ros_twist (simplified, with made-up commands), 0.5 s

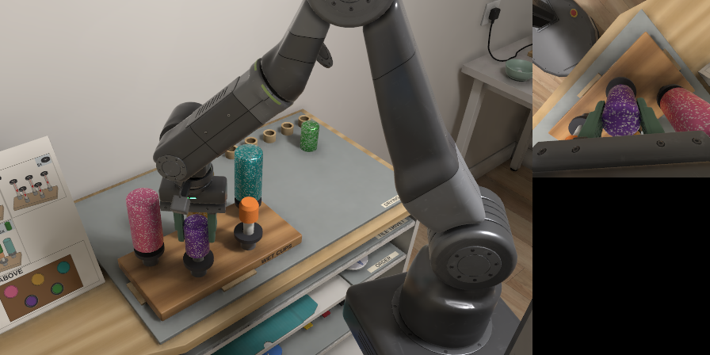R 325 361 132, 0 -1 -100, 34 94 -1, 44. Base. Camera -401 497 839, 74 -27 -62, -32 -95 3

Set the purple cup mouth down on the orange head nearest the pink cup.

twist: {linear: {x: 0.000, y: 0.000, z: -0.006}, angular: {x: 0.00, y: 0.00, z: 0.00}}
gripper: {position: 0.060}
cmd_vel: {linear: {x: 0.000, y: 0.000}, angular: {z: 0.000}}
